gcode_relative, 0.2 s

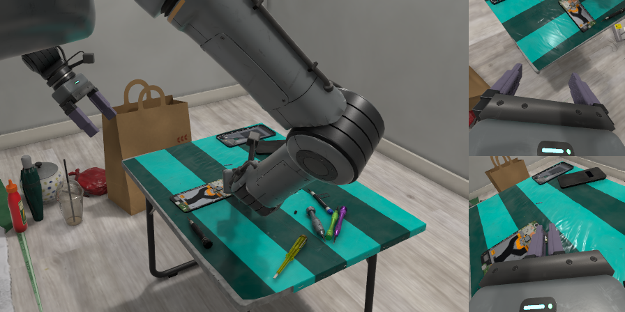R 460 -99 39, 66 59 -47, 67 -74 0, 12. L 365 260 117, 27 -58 -76, -90 -43 0, 94. Base. Camera -360 -697 637, 70 53 -47, 60 -80 0

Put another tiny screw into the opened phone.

T1 G91 G1 X0.1 Y-0.3 Z1.2 A0.5 B0.7 C-0.8 S14.6
